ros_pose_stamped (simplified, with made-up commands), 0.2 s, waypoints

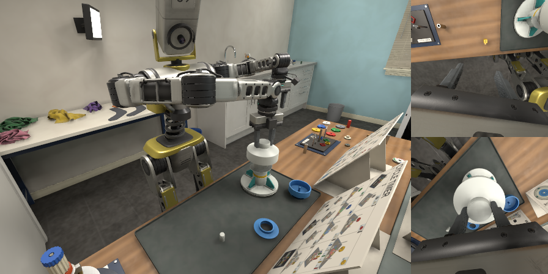R 358 157 211, 1 0 -100, 43 90 0, 49. L 250 402 275, 1 0 -100, -32 -95 -1, 70. Base. Camera 728 -448 578, -68 58 -44, 66 75 -3
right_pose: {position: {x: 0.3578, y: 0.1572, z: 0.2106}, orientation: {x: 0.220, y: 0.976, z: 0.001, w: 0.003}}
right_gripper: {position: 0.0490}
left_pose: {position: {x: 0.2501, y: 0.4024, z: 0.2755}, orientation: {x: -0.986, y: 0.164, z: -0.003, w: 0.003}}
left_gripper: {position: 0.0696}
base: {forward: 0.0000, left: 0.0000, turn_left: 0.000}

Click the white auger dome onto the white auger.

right_pose: {position: {x: 0.3584, y: 0.1564, z: 0.2136}, orientation: {x: 0.220, y: 0.976, z: -0.002, w: 0.003}}
right_gripper: {position: 0.0391}
left_pose: {position: {x: 0.2508, y: 0.4025, z: 0.2760}, orientation: {x: -0.986, y: 0.164, z: -0.003, w: 0.003}}
base: {forward: -0.0002, left: 0.0000, turn_left: 0.000}
